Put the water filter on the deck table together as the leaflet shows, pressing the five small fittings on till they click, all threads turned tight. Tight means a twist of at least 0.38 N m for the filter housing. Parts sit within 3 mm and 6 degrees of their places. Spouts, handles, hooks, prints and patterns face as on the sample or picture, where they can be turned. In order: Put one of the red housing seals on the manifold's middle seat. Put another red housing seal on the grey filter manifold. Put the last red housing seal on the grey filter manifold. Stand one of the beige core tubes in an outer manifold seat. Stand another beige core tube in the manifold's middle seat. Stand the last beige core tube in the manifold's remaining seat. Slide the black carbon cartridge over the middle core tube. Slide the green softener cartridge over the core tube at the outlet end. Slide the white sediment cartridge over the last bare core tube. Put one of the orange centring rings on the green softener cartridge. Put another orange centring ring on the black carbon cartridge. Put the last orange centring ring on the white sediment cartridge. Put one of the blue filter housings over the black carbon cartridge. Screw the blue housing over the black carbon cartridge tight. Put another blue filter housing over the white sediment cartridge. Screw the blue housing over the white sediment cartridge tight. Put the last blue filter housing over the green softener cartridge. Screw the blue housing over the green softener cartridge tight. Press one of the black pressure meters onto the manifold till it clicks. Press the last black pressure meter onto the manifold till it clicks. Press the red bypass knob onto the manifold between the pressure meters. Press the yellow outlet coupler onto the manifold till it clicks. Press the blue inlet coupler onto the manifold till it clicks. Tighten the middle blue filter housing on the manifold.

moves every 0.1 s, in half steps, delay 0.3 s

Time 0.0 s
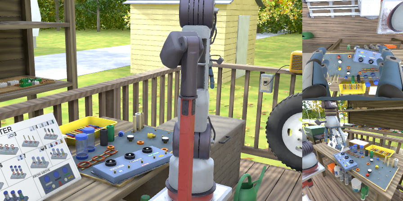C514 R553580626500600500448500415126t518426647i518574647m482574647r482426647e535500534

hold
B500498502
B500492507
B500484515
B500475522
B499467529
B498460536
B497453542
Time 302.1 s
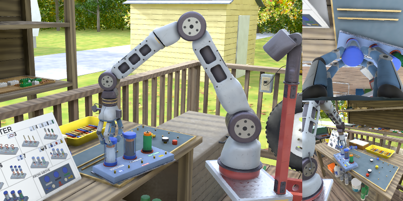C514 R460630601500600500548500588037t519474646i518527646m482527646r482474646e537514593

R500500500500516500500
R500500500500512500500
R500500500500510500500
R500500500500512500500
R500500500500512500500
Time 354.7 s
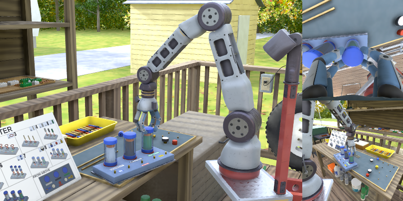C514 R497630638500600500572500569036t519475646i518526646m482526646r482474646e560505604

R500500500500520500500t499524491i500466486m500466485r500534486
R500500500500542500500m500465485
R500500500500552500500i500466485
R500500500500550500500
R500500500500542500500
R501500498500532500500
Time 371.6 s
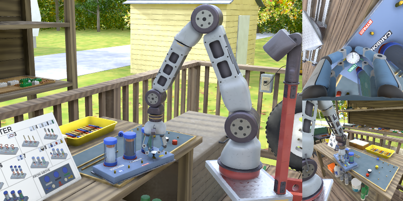C514 R506651618500600500400500508006t520491645i518513646m482513645r482488645e553507601

R500520500
R500522500
R500526500
R500530500
R500500500500500500500
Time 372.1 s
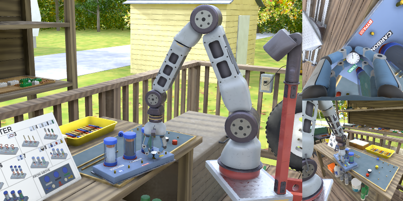C514 R505652618499600500400499508006t520491644i518513645m482513645r482488645e552508602

R500500500
hold
hold
hold
hold
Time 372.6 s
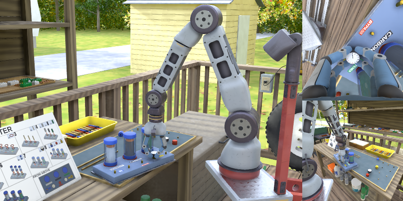C514 R505651618499600500400499508006t521491644i518513645m482513645r482488645e552507602

hold
R500500500
R500496500
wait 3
R500496500t498529481i500458470m500458470r500541470
Rt498520488i500468481m500468481r500531481
Rt499501498i500491496m500491496r500508496
R500494500t499487502i500509501m500509501r500490501
Rt499485502i500511502m500512502r500488502
Rt498485501i500512501m500513501r500488501
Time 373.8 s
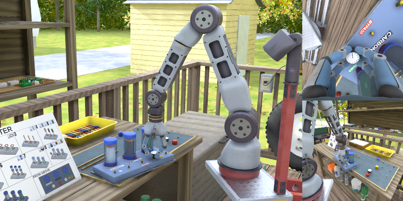C514 R505651618499600500400499508007t521491645i518513645m482513645r482488645e552507601

Rt498493501r500492501
Rt499499500i500502500m500503500r500498500
Rt500502500m500499500r500501500
Rt500502500
Ri500499500
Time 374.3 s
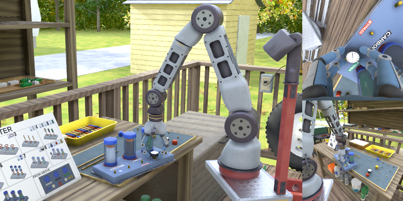C514 R505650618499600500400499508036t518474647i518526647m482526647r482474647e553507601

hold
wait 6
R502478501
R502452501498506499500t500498500i500502500m500502500r500498500
R500424500498518499500t500497500i500503500m500503500r500497500
R499408502501532498500
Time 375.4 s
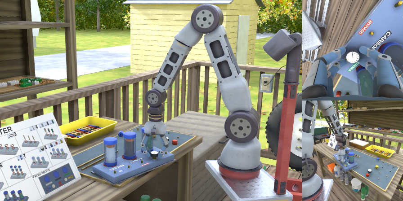C514 R505651618499600500400499508033t518476647i518524647m482524646r482476647e553507601

R504396516500544500500
R508404536500554500500
R514438571500558500500
R520476600499556498500
R523496616499552498500
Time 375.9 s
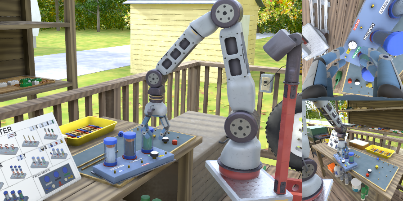C514 R506628621499600500406499533038t518473647i518527647m482527647r482473647e570502595

R523502618500550500500
R522506620502552501500
R523512618502552499500
R521534609501552498500
R518558598501552498500
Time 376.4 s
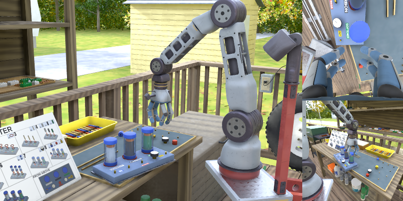C514 R511622644499600499430500571039t518473647i518527647m482527647r482473647e572502601

R515578588502552499500
R515584582502550499500
R512580571502544501500
R512566558502538501500
R507546540502526501500
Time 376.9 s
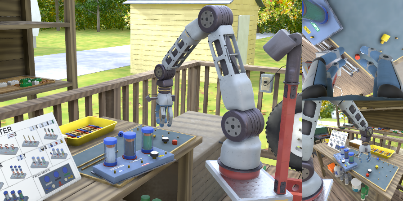C514 R517635674500600499476501597039t518473647i518527647m482527647r482473647e563508619

R505528525502516501500
R503512511
R500506506500502500500
hold
hold
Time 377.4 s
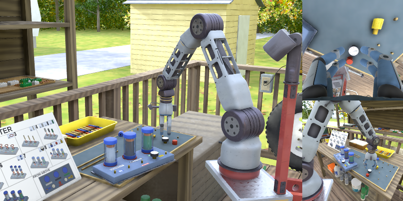C514 R519648686500600500502500600039t518473647i518527647m482527647r482473647e557516633

hold
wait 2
R501514498
R502528499502502499500
R502536499
R501536498t500502500i500498500m500498500r500502500
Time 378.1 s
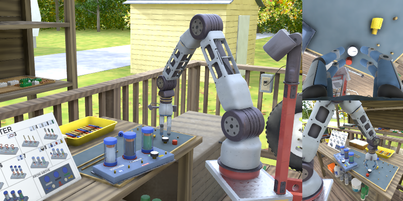C514 R519649686500600499502501600039t518473647i518527647m482527647r482473647e557516634

R500532500t500505500i500495500m500495500r500505500
R500522500t500505500i500495500
R500510500t500505500i500495500m500495500r500505500
Rt500505500i500495500m500495500r500505500
R500500500t500505500i500495500m500495500r500505500
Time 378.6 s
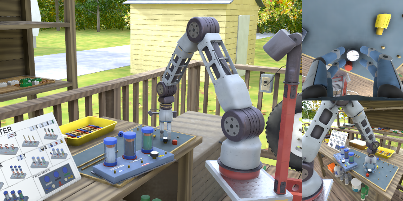C514 R519656686500600500503500600037t518474647i518527647m482527647r482473647e553519638

Rt500505500i500495500m500495500r500505500
Rt500505500i500495500m500495500r500505500
Rt500505500i500495500m500495500r500505500
Rt500500499i500499500m500499500r500505500
Rt500507497i500490496m500490496r500509496
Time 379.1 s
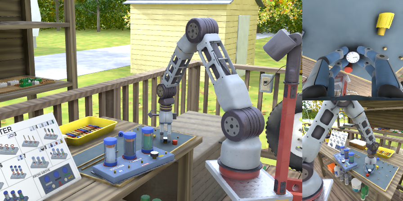C514 R519658686500600500503500600020t518483647i518518647m482518647r482482647e553520639

Rt500520490i500471485m500472486r500527486
Rt500530483i500458473m500458473r500540473
R500498500500498500500t500524488i500466481m500467481r500533481
R498480493500492500500t499522488m500469482
R494458486500484500500r500531482
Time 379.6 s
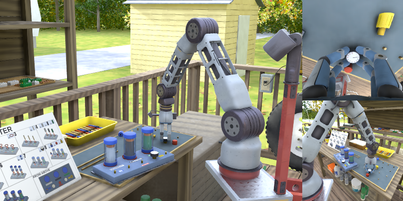C514 R519658686500600501503499600015t518485646i518516647m482516646r482485646e553520639

R485442466500466500500
R478436449500446500500
R475432438500432500500
R472430433498426499500t499523488i500466480m500467481r500533480
R470430432498426499500t499526485i500462476m500463477r500537476
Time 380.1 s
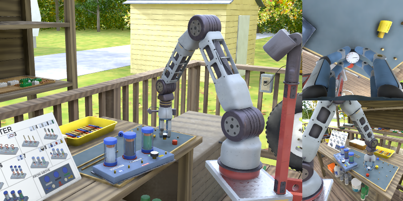C514 R518653684500600501494499600009t520488645i518513645m482513645r482487645e555516633

R470430432498426499500t498529482i500459471m500460472r500541472
R471430431500424500500t498530481i500457469m500458470r500542470
R471434431500424500500
R468448426498426499500
R466464421498426499500
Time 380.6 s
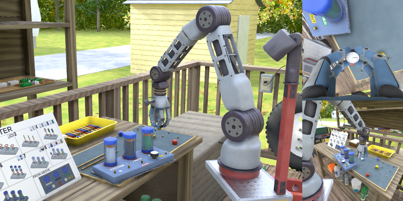C514 R510632665500600500431500572008t520489645i518513645m482512645r482487645e562507615

R462482413498424499500
R461494409498424499500
R460500406498424499500
R460500406499426502500
R460500406499426502500
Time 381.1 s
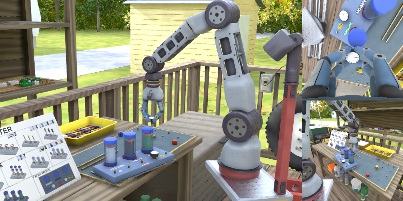C514 R501620644500600500401500510008t520489645i518513645m482512645r482488645e567503603

R461500407498426501500
R461504409498424501500
R460510411499424502500
R463528416500426500500
R467546423498426499500
